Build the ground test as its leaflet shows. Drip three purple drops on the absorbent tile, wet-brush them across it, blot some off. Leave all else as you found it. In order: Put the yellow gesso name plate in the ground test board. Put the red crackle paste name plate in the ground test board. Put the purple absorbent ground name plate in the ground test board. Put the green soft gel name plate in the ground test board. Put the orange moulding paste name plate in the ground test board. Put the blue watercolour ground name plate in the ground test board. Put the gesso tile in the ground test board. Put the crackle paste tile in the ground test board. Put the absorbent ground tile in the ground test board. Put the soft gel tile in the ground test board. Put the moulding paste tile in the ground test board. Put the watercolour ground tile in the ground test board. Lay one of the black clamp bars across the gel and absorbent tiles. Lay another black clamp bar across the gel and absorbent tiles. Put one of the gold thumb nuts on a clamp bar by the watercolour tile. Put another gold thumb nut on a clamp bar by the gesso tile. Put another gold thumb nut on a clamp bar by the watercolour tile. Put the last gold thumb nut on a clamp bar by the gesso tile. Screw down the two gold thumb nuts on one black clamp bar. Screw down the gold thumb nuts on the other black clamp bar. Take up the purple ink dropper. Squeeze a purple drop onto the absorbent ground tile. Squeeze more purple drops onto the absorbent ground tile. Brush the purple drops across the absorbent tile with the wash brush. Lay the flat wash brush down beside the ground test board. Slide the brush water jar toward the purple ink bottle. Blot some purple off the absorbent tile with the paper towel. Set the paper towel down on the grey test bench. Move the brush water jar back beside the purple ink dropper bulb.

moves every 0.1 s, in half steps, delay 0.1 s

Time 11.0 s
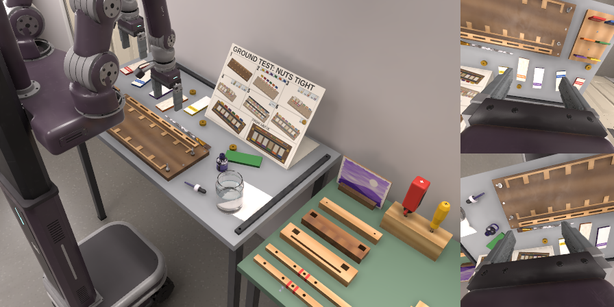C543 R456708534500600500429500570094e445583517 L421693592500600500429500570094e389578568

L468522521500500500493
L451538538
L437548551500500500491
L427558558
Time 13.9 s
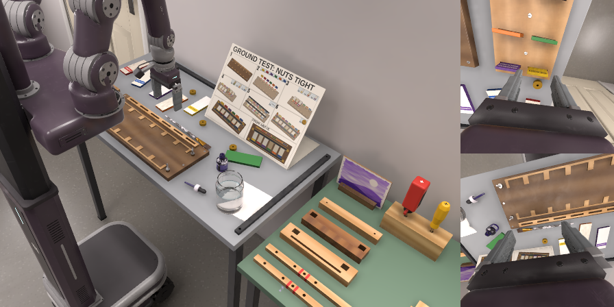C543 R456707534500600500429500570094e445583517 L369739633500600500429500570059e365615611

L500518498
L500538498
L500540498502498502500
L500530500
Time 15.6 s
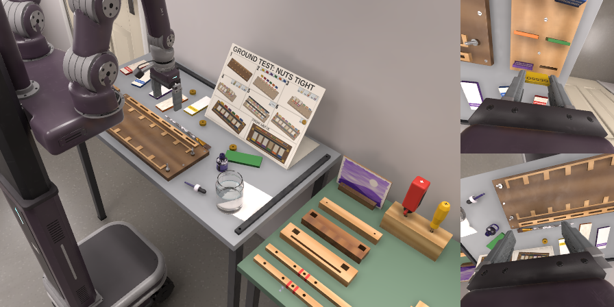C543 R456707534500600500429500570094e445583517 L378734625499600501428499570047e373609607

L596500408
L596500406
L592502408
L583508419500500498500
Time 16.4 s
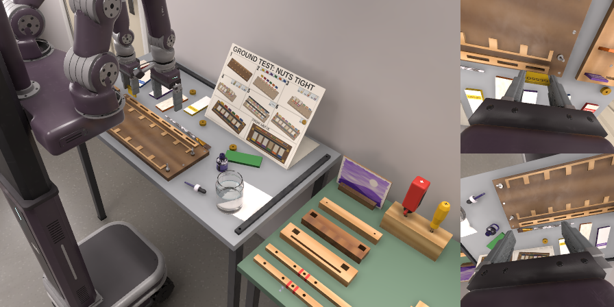C543 R456707534500600500429500570094e445583517 L412737593500600500428500570047e403611585

L498506498
hold
hold
hold
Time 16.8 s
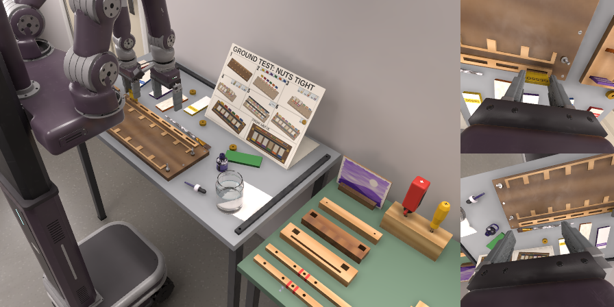C543 R456707534500600500429500570094e445583517 L412740593500600500428500570047e404614586

hold
hold
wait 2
L498500498
hold
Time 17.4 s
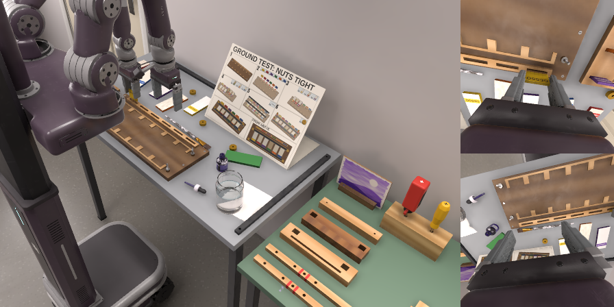C543 R456707534500600500429500570094e445583517 L412740593500600500428500570047e404614586

hold
L498498500
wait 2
L498504498
L498508496498502502500
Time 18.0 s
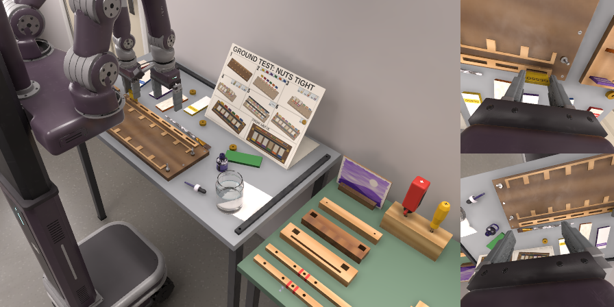C543 R456707534500600500429500570094e445583517 L412740593500600500428500570047e404614586

L498510496
L498510498498500502500
L498508500
L498508498
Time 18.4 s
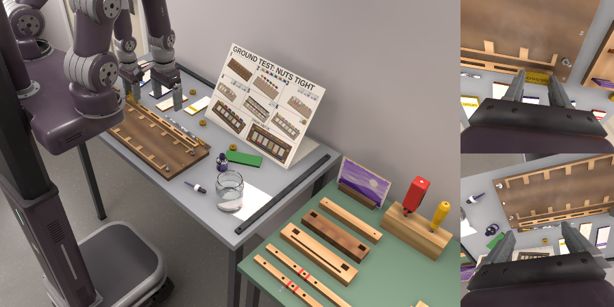C543 R456707534500600500429500570094e445583517 L412743593498600499429500570047e405616586

L498508498
L498508500
L498508500
hold
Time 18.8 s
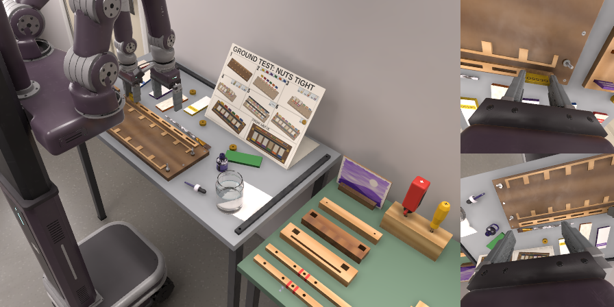C543 R456707534500600500429500570094e445583517 L412745593499600499429500570047e405618587

L498498498
hold
hold
hold
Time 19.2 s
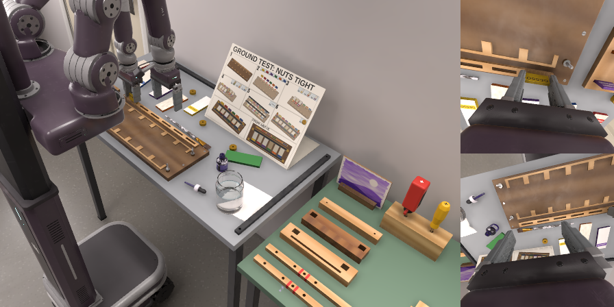C543 R456708534500600500429500570094e445583517 L412745593499600499429500570047e405618587

hold
hold
L498498500500500500510
L498498500500500500509
hold
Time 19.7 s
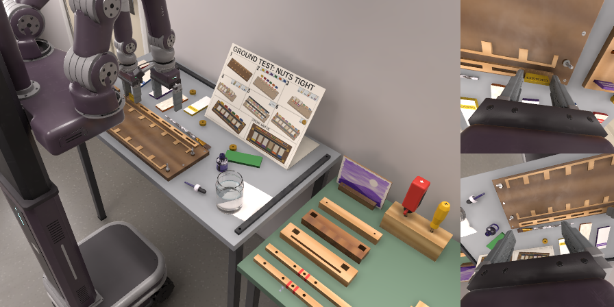C543 R456707534500600500429500570094e445583517 L412744593499600499429500570057e405618587

hold
L500494498
L500474498
L490458499
L464452501
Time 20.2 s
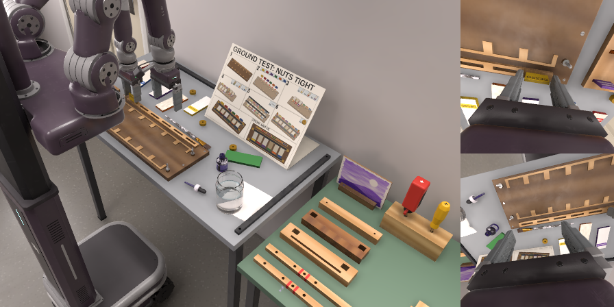C543 R456708534500600500429500570094e445583517 L412742593498600499429500570056e405616586

L432460502
Re500500498 L403476504500500498500e444474539
L385492504500500498503e431490552
L379500506e415500553
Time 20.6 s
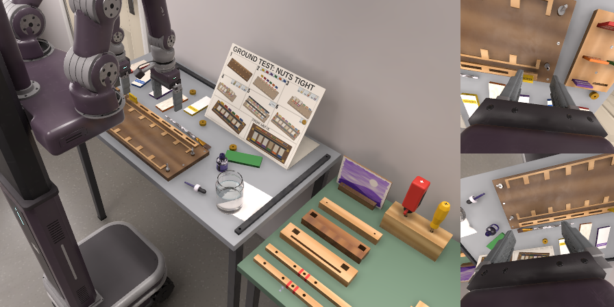C543 R456707534500600500429500570094e445583517 L399735594500600499429500570056e396608590

L377500505502500500500e403504550
L379500506
L385500502
L400506501
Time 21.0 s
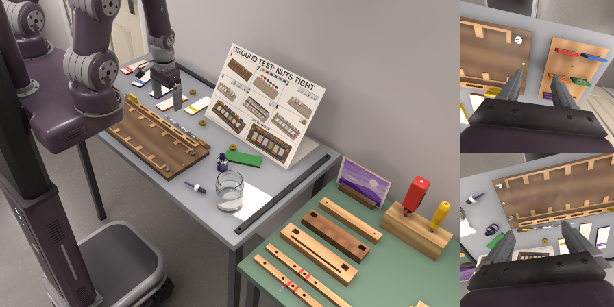C543 R456707534500600500429500570094e445583517 L374735596501600499429501570059e375608602

L424512501502500502500
L456522500
L484526499
L498516498
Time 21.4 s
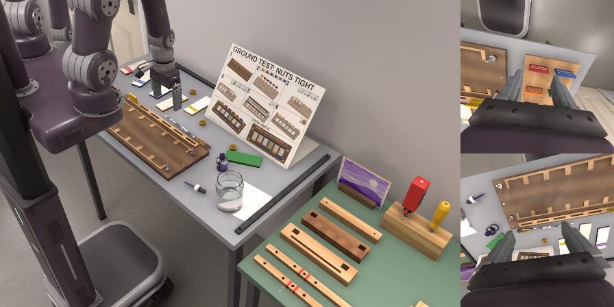C543 R456707534500600500429500570094e445583517 L357737596501600500429501570059e358611606

hold
hold
hold
hold
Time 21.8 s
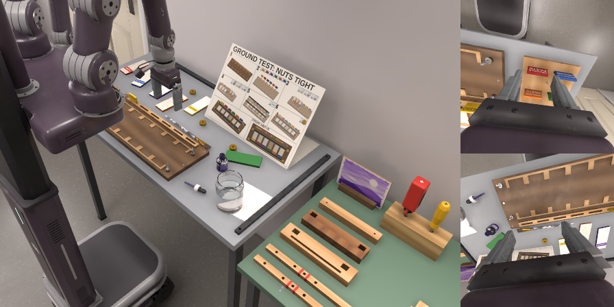C543 R456707534500600500429500570094e445583517 L357740596500600500429500570059e358614607

hold
hold
hold
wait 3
L500518498502498500500
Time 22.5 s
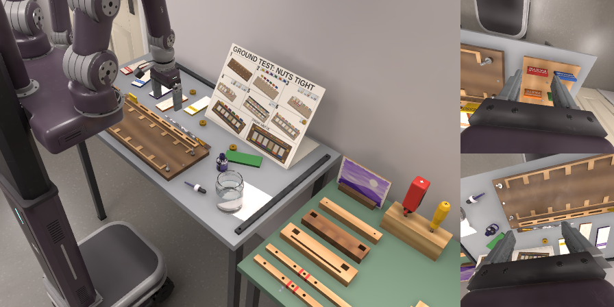C543 R456707534500600500429500570094e445583517 L357740596500600500429500570059e358614607

L500536498
L500540498
L500530498
L498516498
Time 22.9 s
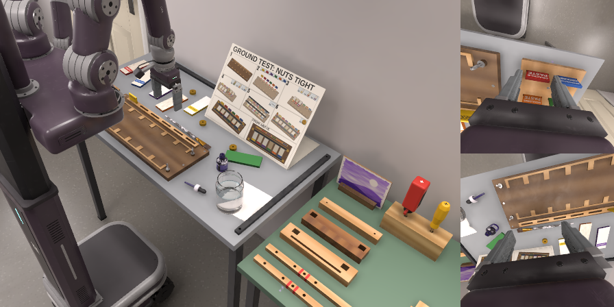C543 R456707534500600500429500570094e445583517 L357747596500600500428500570059e358620609

L498504496500498500460
L500498498500498500460
L500496498500500500460
L500498498502500500490
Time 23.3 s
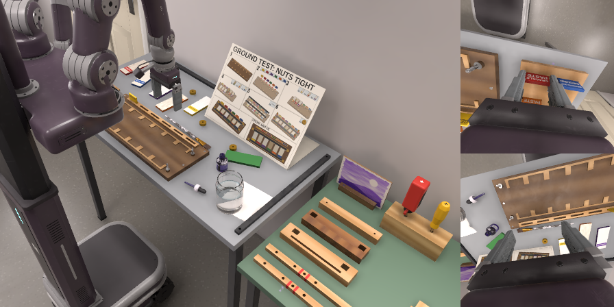C543 R456707534500600500429500570094e445583517 L357748596500600500428500569047e358623609

L500494498502500500490
L500476498500500500490
L504456496
L527444492
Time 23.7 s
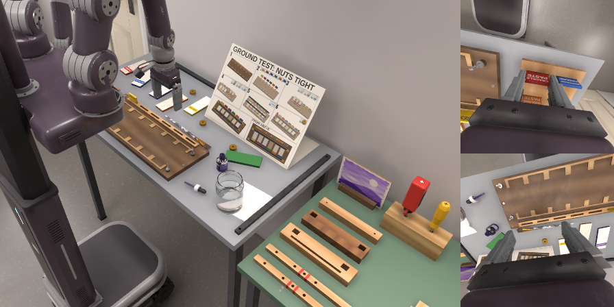C543 R456707534500600500429500570094e445583517 L357745596500600501428500569047e358621609

L554444485
L586460477
L611482473
L621494470498502498500
